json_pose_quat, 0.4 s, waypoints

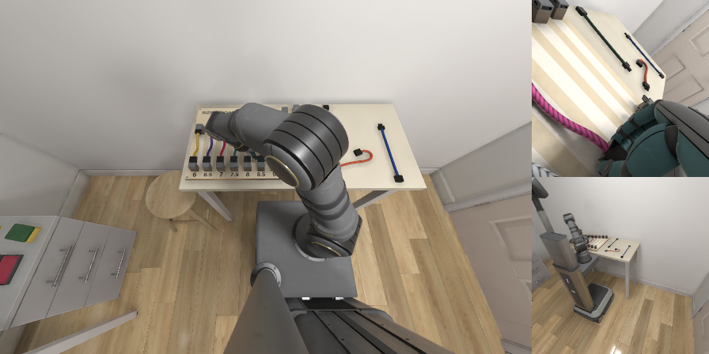R 333 176 850, 0 0 -100, 2 -100 0, 20, tips 12 22 104, 16 55 105, 4 55 105. Base. Head 0 66. Camera -1 159 1415, 41 0 -91, 0 -100 0
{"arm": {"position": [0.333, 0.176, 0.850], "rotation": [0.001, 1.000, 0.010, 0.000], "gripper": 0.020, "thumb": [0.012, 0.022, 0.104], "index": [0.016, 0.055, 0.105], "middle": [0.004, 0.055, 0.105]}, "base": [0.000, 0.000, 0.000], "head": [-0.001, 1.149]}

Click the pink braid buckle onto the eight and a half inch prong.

{"arm": {"position": [0.314, 0.179, 0.850], "rotation": [0.000, 0.999, 0.036, -0.002], "gripper": 0.005, "thumb": [0.015, 0.047, 0.095], "index": [0.016, 0.038, 0.099], "middle": [0.004, 0.046, 0.101]}}
